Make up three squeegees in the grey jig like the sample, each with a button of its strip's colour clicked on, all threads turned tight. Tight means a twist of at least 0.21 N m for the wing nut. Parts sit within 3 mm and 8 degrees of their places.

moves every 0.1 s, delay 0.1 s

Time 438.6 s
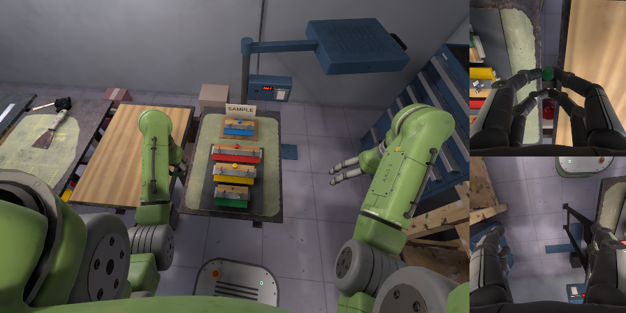C558 R597642319500600500401500517126t518426647i518574647m482574647r482426647e563605255 L452669345499600500401499511014t518515646i518485646m482496647r482507646e456624270

L553502500
L553503497
L553506495
L552507494
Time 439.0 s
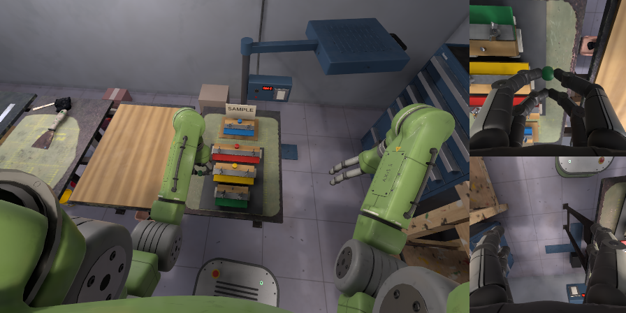C558 R597642319500600500401500517126t518426647i518574647m482574647r482426647e563605255 L474670345499600500401499511014t518515646i518485646m482496647r482507646e460623271

L548508493e511503506
L541508493e511503505
Re500500501 L532506494e509503504
L523505495
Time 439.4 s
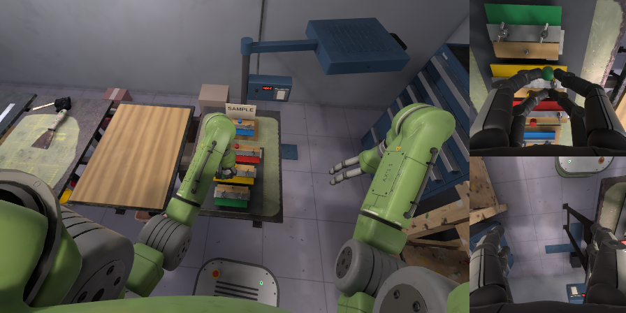C558 R597642319500600500401500517126t518426647i518574647m482574647r482426647e563605255 L494673343499600500401499511014t518515646i518485646m482496647r482507646e464623273

L515503497
L508502498
L503500499
hold
